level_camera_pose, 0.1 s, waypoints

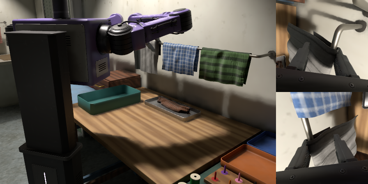R 106 192 1437, 56 71 43, -56 71 -43, 53. L -16 193 1596, 56 71 43, 57 -70 43, 54. Base. Camera 536, 0 32 95, 100 1 0
R526548609556571543444571457053 L496548649556571543557430543054 B500500500

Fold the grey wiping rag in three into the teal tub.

R526548609556571543444570457050 L496548649556571543556430543050
